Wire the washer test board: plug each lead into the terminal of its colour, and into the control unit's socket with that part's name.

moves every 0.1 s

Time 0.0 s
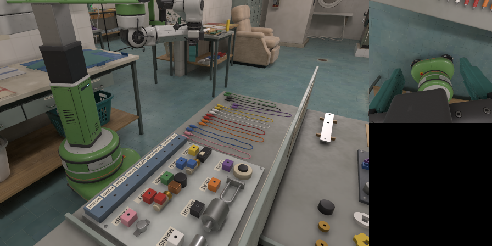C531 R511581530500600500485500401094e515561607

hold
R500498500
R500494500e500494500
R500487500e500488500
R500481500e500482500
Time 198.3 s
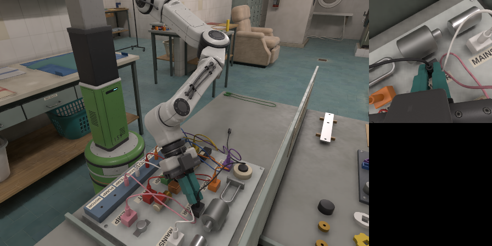C531 R506628352539576448420499440011e523550448

R499499503e501495497
R499498503e501495498
hold
R499498502
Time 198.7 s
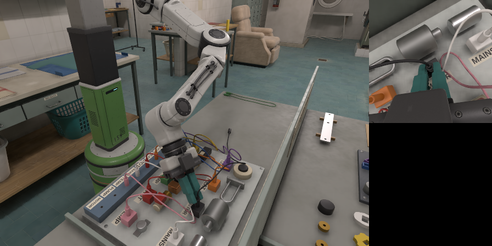C531 R506628352538577449420499440011e524549448

hold
hold
R500499500500500500500
hold
hold
hold
R500499501500500500511
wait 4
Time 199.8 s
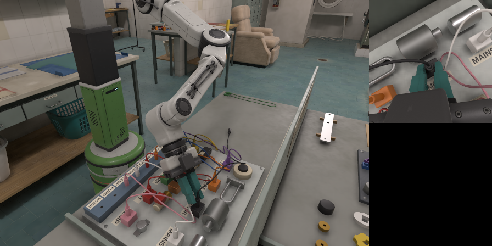C531 R506627353538577449420499440021e524549448

R500500500
hold
hold
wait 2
R498495503
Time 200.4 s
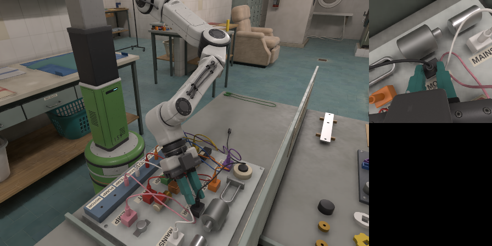C531 R506627353538577449420499440022e524549448

R496488507501500500500
R495477511503501501500
R495469514505503503500
R498464517508506506500e522474510
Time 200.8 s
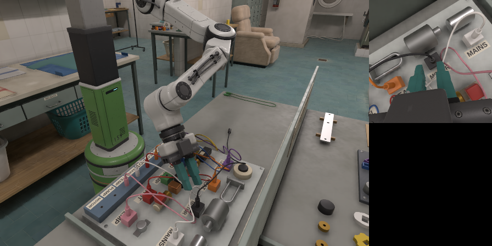C531 R504617358534580451418500442022e528545450

R502462520511509508500e525472514
R508466526513511508500e526476520
R512474533515511508500e526483526
R516484539515511508500e524488528
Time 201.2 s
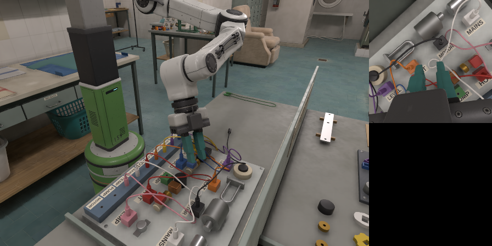C531 R508605369518591464411500455022e539535458

R519493543516511508500e522492529
R521498546516511507500e520495530
R521500547516511506500e517498529
R521501547516511505500e515496527
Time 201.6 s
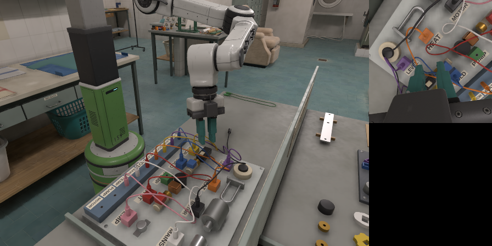C531 R516604388505598483405500470022e547532470

R522501547516511505500e512496523
R522501547517511504500e510497521
R523501547517511504500e509494519
R523501547517511503500
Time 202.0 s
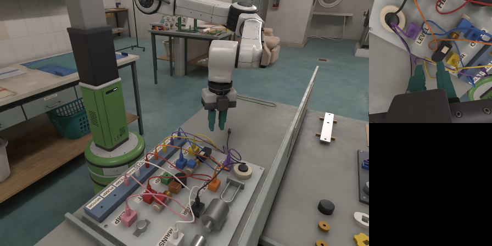C531 R525604407499600506401500485022e552530480

R523502547517511502500
R522505546517511501500
R522510545517511500500e503497508
R521517542517511500500e501500503
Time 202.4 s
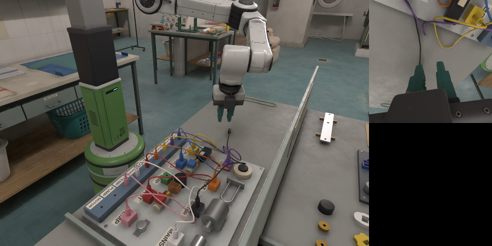C531 R535607427500595530400500501022e554529486

R520523538517511499500e499504499
R517530533517511499500e496510493
R515533529516511498500
R513532524513509498500
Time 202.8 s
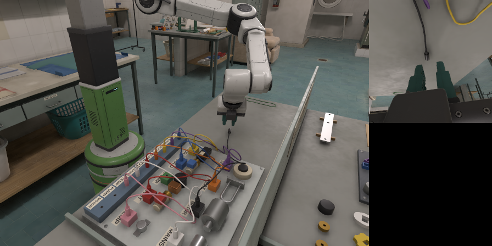C531 R542620440508586551401500517022e553532484

R510527519509506498500
R507519513505503499500
R504512507502502499500
hold
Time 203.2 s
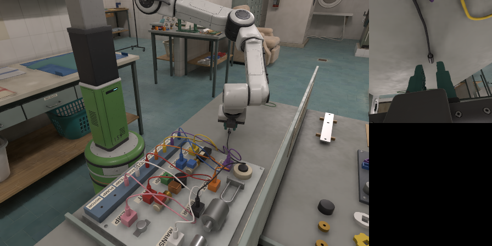C531 R545627445512582556402500521022e552537482

R500501500
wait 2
R500501503502500500500
R501503506505500499500
R502506511509501498500
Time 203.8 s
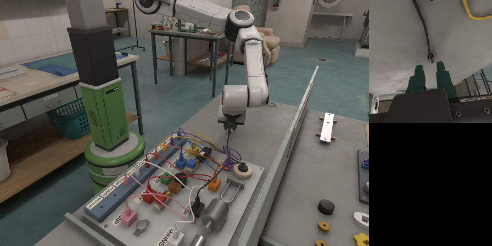C531 R545628446512580558402500521022e551538481

R502508515512501497500
R503511517513501497500
R503512516512502497500e490511485
R503514513509502497500e491510488
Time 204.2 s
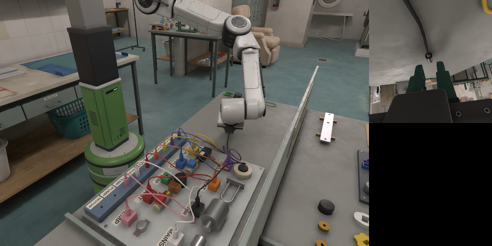C531 R546632452517569571403500523022e547543476

R502515510506501498500
R501512506
R501507503
R500504501
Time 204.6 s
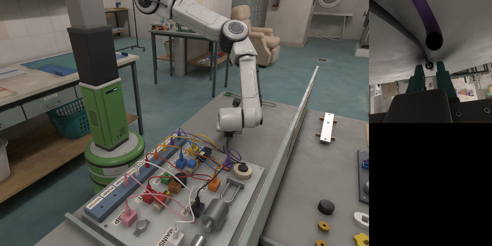C531 R547637455518564574403500524022e545546474

hold
hold
R500501500500500500478
hold
hold
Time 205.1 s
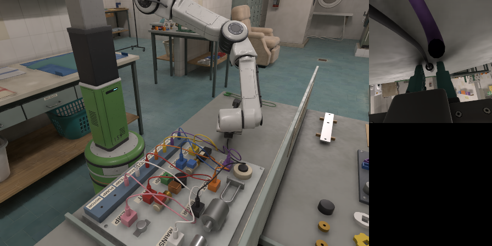C531 R547637455519564575403500524022e545547474

hold
hold
hold
hold
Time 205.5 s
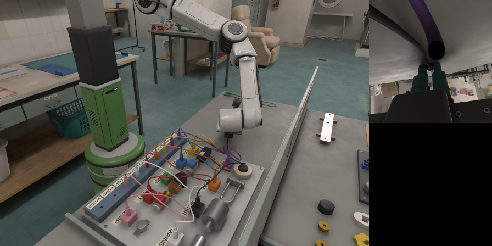C531 R547637455519564575403500524012e545547474

hold
R500496500
R500489498499500500500
R501477493497498501500
R502467488495497501500
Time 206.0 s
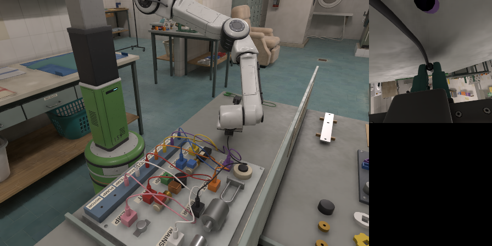C531 R547633454518565574403500523012e547544475

R503460480492495502500e511473505
R504459472490494502500e509471503
R506462464488493502500e506475499
R507466459487493502500e503480496
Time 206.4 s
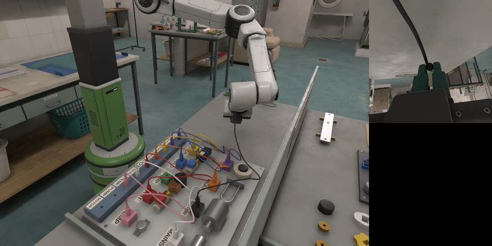C531 R549617443510575565401500515012e550532477

R508470455487492502500e499485490
R507474451487492501500e495488485
R504479449487493501500e492491480
R501481448487493500500
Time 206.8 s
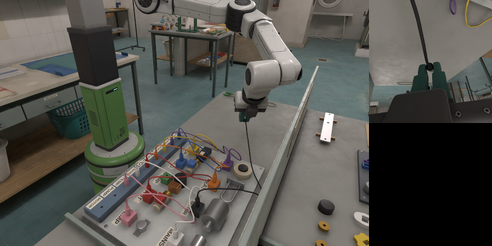C531 R552606423502586550400500504012e549527471

R494486447487493500500
R487490446487493499500
R480495447487493499500
R475498449487493499500e485500478
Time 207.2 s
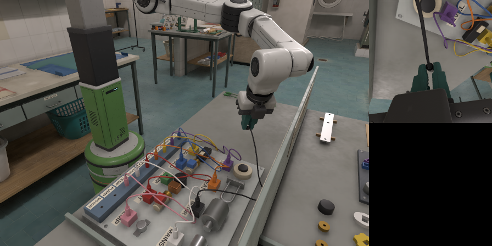C531 R547601401498594534400500494012e543527461

R470501451487493499500e485500480
R467501453487493498500e485501482
R463501456487492498500e486503485
R460502460486492498500e489503487
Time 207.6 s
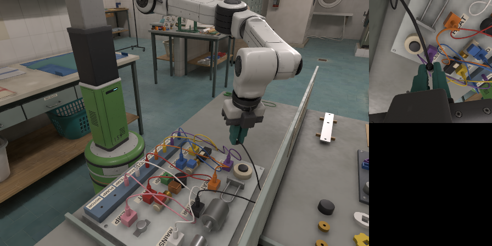C531 R534601381498599516401500483012e536527452

R457502463487493498500e489502489
R455501467487493497500e489501488
R452501470487493496500e489501489
R451501474487493496500e488499487
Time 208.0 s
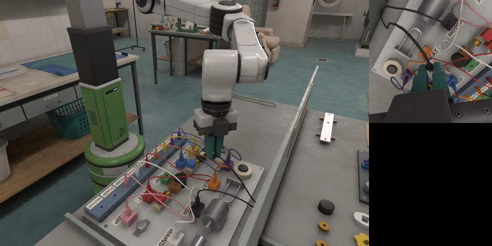C531 R515602366501600497404501473012e531528447

R450501478488493496500e487499488
R449501482488493496500e486497487
R448501486488492496500e485497487
R448500489488492496500e482493484
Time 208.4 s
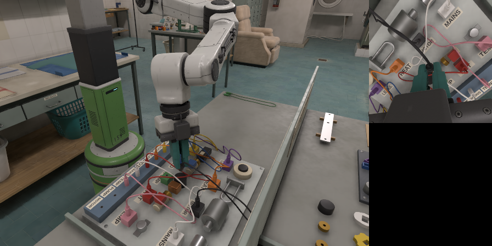C531 R494603358509598480407501463012e525527442

R447499492488493495500e478493482
R447499493488493494500e473494480
R447499493488493494500e467497478
R447501493489492494500e461497477
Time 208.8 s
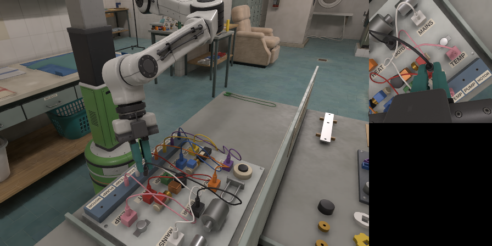C531 R471603355519592465412500453012e514524433

R448504494489492494500
R451509494489493493500
R457518495489493493500
R464527496490493494500
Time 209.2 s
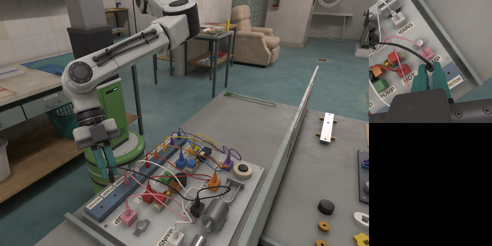C531 R451607352531583454417500444012e495527425

R475531497492495495500e458520492
R484530498495497496500e467518496
R492521500497498498500
R496513500
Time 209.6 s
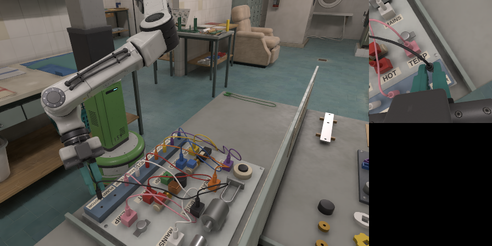C531 R443619352539577449421500439012e481535423

hold
hold
hold
hold
R500506501
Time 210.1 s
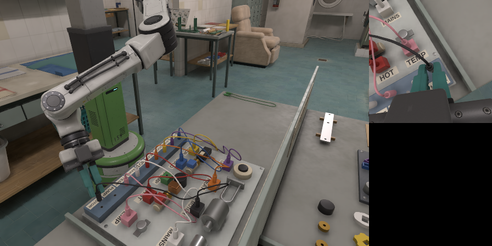C531 R443620351539577449421500439012e480536423

R500513502
R500514502
R500511501
R500509500
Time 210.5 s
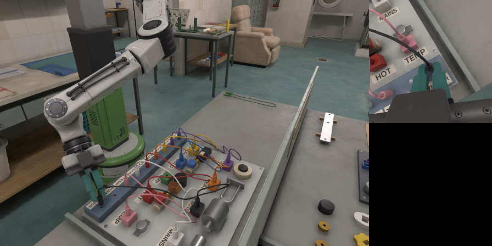C531 R443625352539577449421500439012e479539424

R499508501
R499508502
R500510502
R500511502
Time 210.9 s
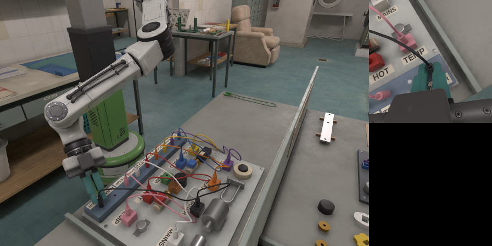C531 R443626352540576448421500439012e478540424

R500511503
R500509503
hold
hold
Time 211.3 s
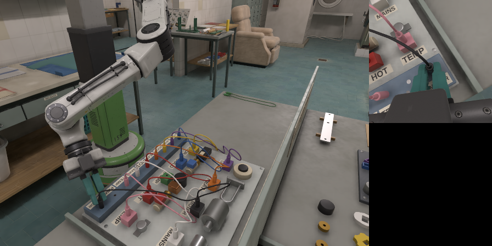C531 R443627352540575448421499439012e478541424

R500503503e500498499
R500499503
R500498503
hold
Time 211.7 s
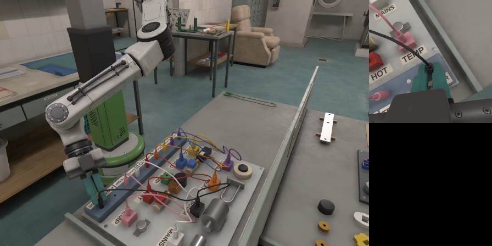C531 R443627352538577449420499439012e479540424

hold
R500499500500500500500
hold
hold
hold
R500500500
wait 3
R500500500500500500510
hold
hold
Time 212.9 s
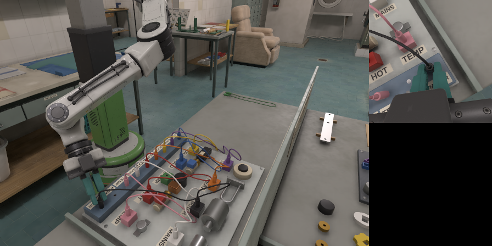C531 R443627352538577449421499439018e479540424

hold
hold
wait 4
Re504508503
R500499501501500499500e506515506
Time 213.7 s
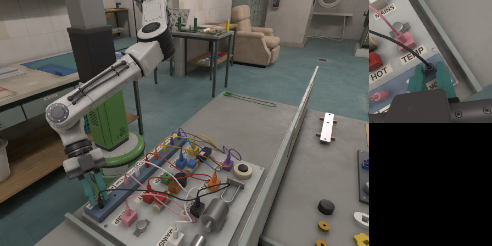C531 R443627352538577449420499439022e479541424

Re506518507
R500500500500500500500e507518508
R500498501e506515506
R498493504e507506504
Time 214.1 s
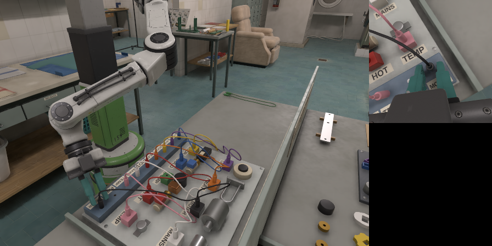C531 R443627352539577450421500439022e482549427

R497485508
R497474512501499501500
R498464515503499502500
R503458519505498503500e524479499
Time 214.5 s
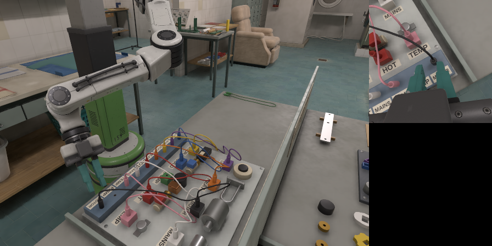C531 R442617357538579451421500439022e487545427

R511461525506498504500e530480502
R519468532506497505500e538485508
R525479539507497506500e543492514
R530489544507497506500
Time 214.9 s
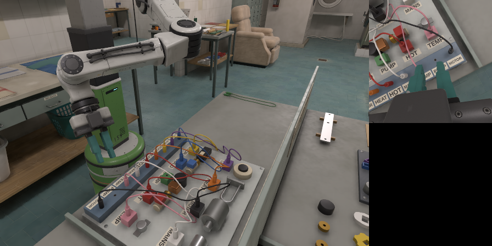C531 R449604370533585459423499436022e502539430

R532496546507498505500
R532500548508498505500e544505528
R532502548508497506500e542505531
R532502548507497506500e541505534
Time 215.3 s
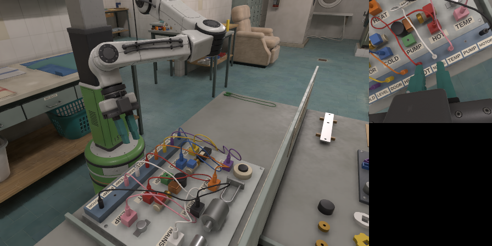C531 R462603389527591468425500434022e521541442

R532502548507497506500e540506538
R531502548507497506500e538505541
R531501548507497506500e536504544
R532501548507498506500e534503548
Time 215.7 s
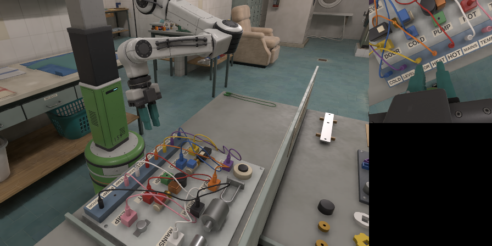C531 R475603408520595477428499431022e537543459

R532501548507498506500e532502552
R531501547507497506500e530500555
R531501547507497506500e526499558
R532501547507497506500e523496561
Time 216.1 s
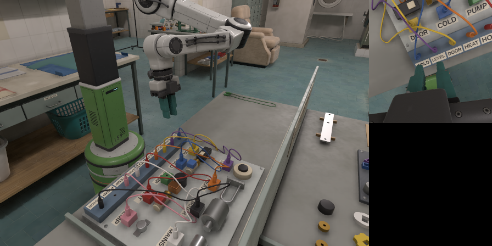C531 R488604428513598487430499429022e549543482

R532500547507498506500e519493563
R531500547507498506500e515492566
R530500547506497507500e510490569
R531500547506497507500e503494572
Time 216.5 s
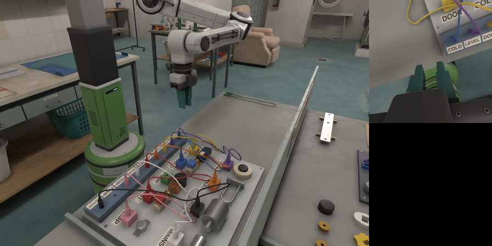C531 R501604448504600496433500426022e556540510

R531500547506498506500e497495571
R531500546506498506500
R531500546506497506500
R531500546506497506500
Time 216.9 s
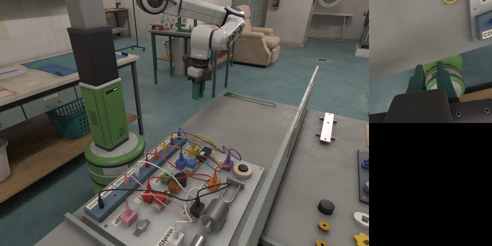C531 R514604467494600504435500424022e553537539

R531500546506498507500
R531499547506498507500
R531499547506498506500
R531499546506498506500
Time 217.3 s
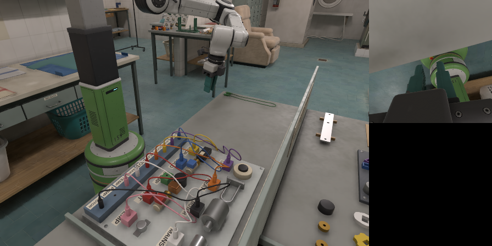C531 R527604487484598512438500422022e545531560

R531500546506497507500e478496533
R531500546506497507500e478500530
R530501546505498507500e480502524
R530504545505498506500e484501518
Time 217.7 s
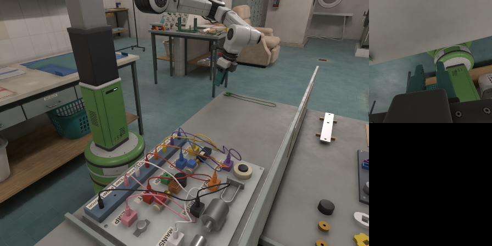C531 R540604506474595519441499420022e536529573

R530508545506498507500
R529514544506498507500
R528519542505498507500
R527524540505498506500
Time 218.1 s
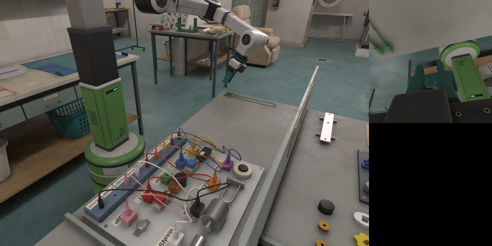C531 R552609524463590524443499418022e533531577

R526527539505498506500e505507493
R525529537505498506500
R523528535505498506500
R520525529504498505500
